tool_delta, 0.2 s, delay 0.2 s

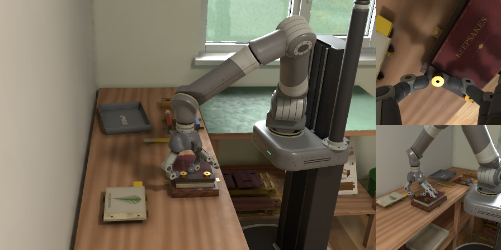R 13 834 1381, 0 100 0, 82 0 58, 34, tips 0 -30 158, 30 125 157, 0 28 160, -30 125 157. Base. Camera 913, 1 42 91, 100 -3 0

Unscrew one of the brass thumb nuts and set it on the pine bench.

R500501501500500595501t500500500i500500500m500501500r500501500 B500500500
